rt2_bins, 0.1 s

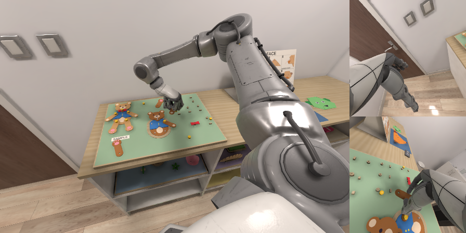R 546 -332 85, -1 -1 -100, -78 -63 1, 8, tips 17 34 122, 18 68 124, 7 48 70, -11 46 62. L 564 369 334, 0 0 -100, -100 0 0, 104, tips 9 10 133, 25 -112 135, 6 -113 135, -11 -113 131. Base. Head -35 42. Camera 124 -48 500, 61 -43 -67, -57 -82 0

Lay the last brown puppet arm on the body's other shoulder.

0 130 149 128 127 128 113 255 128 128 128 128 128 128 128 128 128 128 128 128 128 128 128 128 128 128 0 128 128 128 128 128 128 128 128 128 128 128 128 128 128 128 128 128
